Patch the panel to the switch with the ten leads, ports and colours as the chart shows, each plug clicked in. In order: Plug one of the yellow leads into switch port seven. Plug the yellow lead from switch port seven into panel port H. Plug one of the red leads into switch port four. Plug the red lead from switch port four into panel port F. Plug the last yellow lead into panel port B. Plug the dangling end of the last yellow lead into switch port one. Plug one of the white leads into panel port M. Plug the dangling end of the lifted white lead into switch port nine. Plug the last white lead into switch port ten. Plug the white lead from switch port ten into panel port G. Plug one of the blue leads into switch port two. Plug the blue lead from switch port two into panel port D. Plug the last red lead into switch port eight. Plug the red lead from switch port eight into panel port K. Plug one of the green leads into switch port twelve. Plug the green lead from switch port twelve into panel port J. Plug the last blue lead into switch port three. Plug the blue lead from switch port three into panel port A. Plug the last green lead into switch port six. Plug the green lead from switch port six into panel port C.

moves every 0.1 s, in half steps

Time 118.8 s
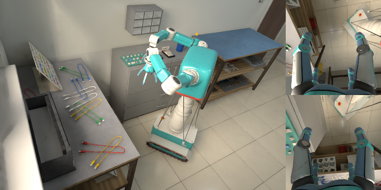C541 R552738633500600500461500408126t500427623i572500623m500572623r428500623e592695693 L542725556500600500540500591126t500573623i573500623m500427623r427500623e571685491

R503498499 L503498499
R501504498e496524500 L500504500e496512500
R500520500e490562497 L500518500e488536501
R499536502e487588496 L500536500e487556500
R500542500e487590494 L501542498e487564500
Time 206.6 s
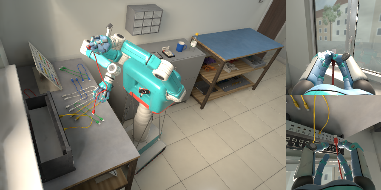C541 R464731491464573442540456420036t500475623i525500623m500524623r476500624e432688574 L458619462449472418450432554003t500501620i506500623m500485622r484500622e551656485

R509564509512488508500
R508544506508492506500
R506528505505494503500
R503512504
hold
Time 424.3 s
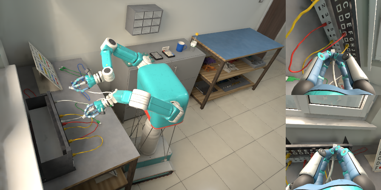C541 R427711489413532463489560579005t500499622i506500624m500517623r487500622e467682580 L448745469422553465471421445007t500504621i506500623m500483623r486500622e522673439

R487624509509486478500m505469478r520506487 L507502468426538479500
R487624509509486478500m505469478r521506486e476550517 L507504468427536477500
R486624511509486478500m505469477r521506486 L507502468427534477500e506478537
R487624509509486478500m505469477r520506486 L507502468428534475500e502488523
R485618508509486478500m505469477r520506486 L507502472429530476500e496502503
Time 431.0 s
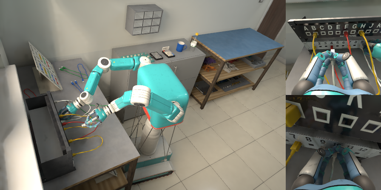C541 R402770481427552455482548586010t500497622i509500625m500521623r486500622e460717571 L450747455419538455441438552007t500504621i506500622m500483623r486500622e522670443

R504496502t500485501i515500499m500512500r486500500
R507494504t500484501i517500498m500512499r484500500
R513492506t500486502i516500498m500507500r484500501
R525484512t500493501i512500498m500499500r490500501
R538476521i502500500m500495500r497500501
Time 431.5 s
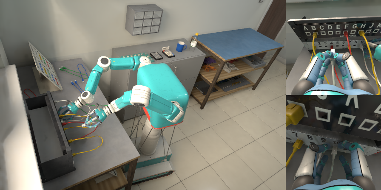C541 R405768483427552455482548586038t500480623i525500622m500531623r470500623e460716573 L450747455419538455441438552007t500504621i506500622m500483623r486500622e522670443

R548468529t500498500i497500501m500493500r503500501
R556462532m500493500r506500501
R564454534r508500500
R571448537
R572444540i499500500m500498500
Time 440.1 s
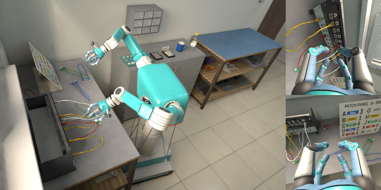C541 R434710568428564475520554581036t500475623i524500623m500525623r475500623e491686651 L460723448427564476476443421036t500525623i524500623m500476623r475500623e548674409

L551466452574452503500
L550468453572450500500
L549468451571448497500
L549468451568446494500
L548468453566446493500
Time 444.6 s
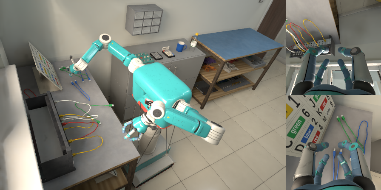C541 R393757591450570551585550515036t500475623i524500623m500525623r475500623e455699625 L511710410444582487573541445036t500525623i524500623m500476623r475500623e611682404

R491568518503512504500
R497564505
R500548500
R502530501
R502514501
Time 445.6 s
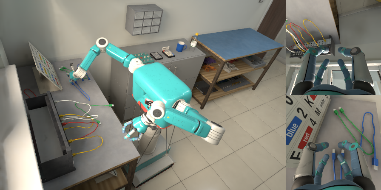C541 R392773594451568554585551511036t500475623i524500623m500525623r475500623e451705622 L511710410444582487573541445036t500525623i524500623m500476623r475500623e611682404

hold
R502502501500508500500e495498488
R502510501500518500500e487502476
R500518500500530500500
R499524502500540500500
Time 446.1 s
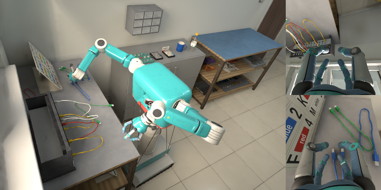C541 R392775594459568560586551500036t500475623i524500623m500525623r475500623e448706617 L511710410444582487573541445036t500525623i524500623m500476623r475500623e611682404

R501528503499540502500
R501528503499536502500
R501524503500524500500
R500522500500510500500
R502518501500496500500
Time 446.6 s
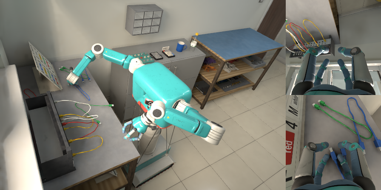C541 R392783594476568569583552477036t500475623i524500623m500525623r475500623e444712609 L511710410444582487573541445036t500525623i524500623m500476623r475500623e611682404

R503512499500482500500
R505506498500468500500
R506500496500456500500
R506498496500456500500
R505498498500464500500
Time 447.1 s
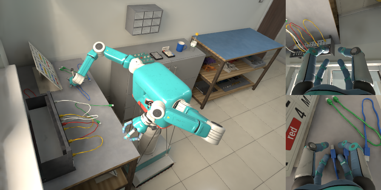C541 R393785593457568559586552503036t500475623i524500623m500525623r475500623e447710616 L511710410444582487573541445036t500525623i524500623m500476623r475500623e611682404

R504498497500478500500
Rt500505500i496500500m500496500r504500500
Rt500506500i495500500m500495500r505500500
Rr505500500
Rt500506500i495500500m500495500r505500500
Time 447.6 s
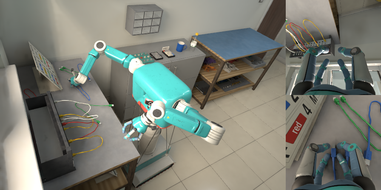C541 R393785593451568555585552511027t500480623i521500623m500521623r479500623e448710618 L511710410444582487573541445036t500525623i524500623m500476623r475500623e611682404

Rt500506500i495500500m500495500r505500500
Rt500506500i495500500m500495500r505500500
Rt500506500i495500500m500495500r506500500
Rt500506500i495500500m500500499r501500500
Rt500506500i495500500r500500499
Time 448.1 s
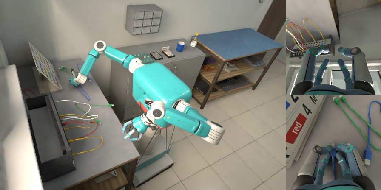C541 R393785593451568555585552511015t500489624i514500623m500517624r484500624e448710618 L511710410444582487573541445036t500525623i524500623m500476623r475500623e611682404

R502498501t500506500i495500500
Rt500506500i494500500
Ri494500499m500501500
Rt500503499i494500499
Ri496500499m500499500r502500500
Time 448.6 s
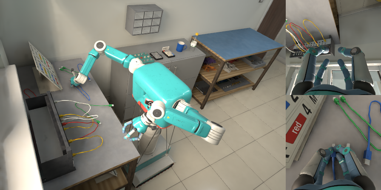C541 R393785593451568555585552511010t500495624i509500624m500519623r483500623e448710618 L511710410444582487573541445036t500525623i524500623m500476623r475500623e611682404

Rt500505497i493500496m500495498r506500498
R502500501
R503502499t500505497m500495498
R504504497t500514491i480500487m500482491r518500490
R504504497t500523482i468500473m500470479r530500477
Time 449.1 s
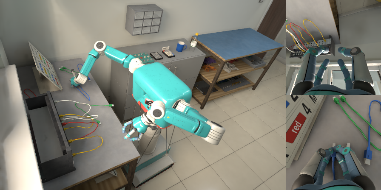C541 R393786592451568555585552511007t500496623i508500623m500516622r486500623e448710618 L511710410444582487573541445036t500525623i524500623m500476623r475500623e611682404

R503504499t500527477i463500466m500465473r535500471
R503506499m500465472r533500472
Ri465500467
R503508499
hold
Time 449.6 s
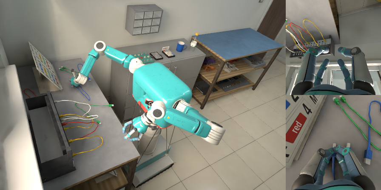C541 R393786592451567555584552511006t500497622i506500622m500517622r488500622e448710618 L511710410444582487573541445036t500525623i524500623m500476623r475500623e611682404

hold
hold
hold
R504506500
R504502500
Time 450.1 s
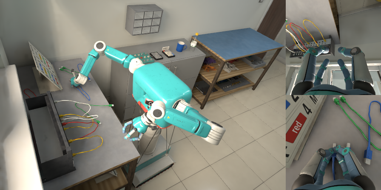C541 R393786592451567555584552511006t500497622i506500622m500517622r488500622e448710618 L511710410444582487573541445036t500525623i524500623m500476623r475500623e611682404

R503494499
R503482499
R502462501e507480508
R502446501t500524480e512470513
R502448501
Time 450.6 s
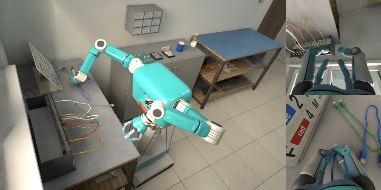C541 R394779592451568554585552511004t500500621i506500622m500517622r489500621e449706619 L511710410444582487573541445036t500525623i524500623m500476623r475500623e611682404

R502462501r531500473
R501478503
Rr530500474
hold
hold
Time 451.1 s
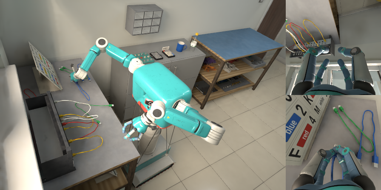C541 R394774592451568555585552511004t500501621i507500622m500518622r490500621e450704621 L511710410444582487573541445036t500525623i524500623m500476623r475500623e611682404

Rt500518485i470500475m500469479r523500482
Rt500516488i473500479m501472482r520501485
Rm501472482r520501485
Rm501471482r521501485
R503494499500498500500m501471482r521501485
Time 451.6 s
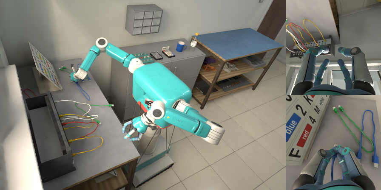C541 R394774592451568555585552511004t500501621i507500623m500518622r490500621e450704621 L511710410444582487573541445036t500525623i524500623m500476623r475500623e611682404

R505482494497494501500m501471482r521501485
R510464485494488499500m501471482r520501485
R516434472489478499500m501471482r520501485
R523408458487468500500m501471482r520501486
R527392451486462502500m501471482r520501486
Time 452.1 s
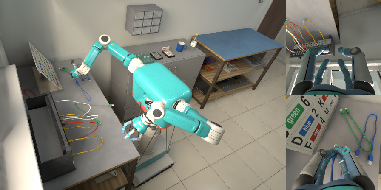C541 R397761586444572541582553521004t500501621i507500623m500518622r490500621e455699627 L511710410444582487573541445036t500525623i524500623m500476623r475500623e611682404

R528384449484458501500m502471482r520502486
R528384449483456503500t500517487i471500477m502469480r522502484
R529386447484456505500t500518485i470500475m502468478r524502482
R529386447487458509500t500520484i468500473m502467476r525502480
R529386445486458511500t500521483i467500471m502465474r526502479
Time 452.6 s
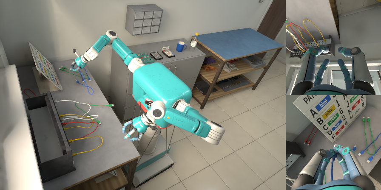C541 R404730570431572504566561544004t500501621i507500623m500518622r490500621e465694637 L511710410444582487573541445036t500525623i524500623m500476623r475500623e611682404

R530390444486458511500t500522482i466500469m502464472r528502477
R532392440487460513500t500517487i471500477m502470480r522502484
R532396436486460515500t500516488i473500479m502472482r520502486
R532400431486460515500m502471481r520502486e504480493
R536404428486460515500m502471481r520503486
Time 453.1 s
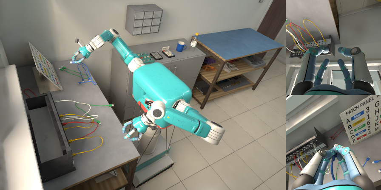C541 R412701552428561468538574555004t500501621i507500623m500518622r490500621e468690637 L511710410444582487573541445036t500525623i524500623m500476623r475500623e611682404

R537406425487460518500m503471481r520503486
R537414422487460518500m503471481r520503486
R538416419485462517500m503471481r520503486
R541418413484462519500m503471481r520503486
R545422410485462521500m503471481r520503486
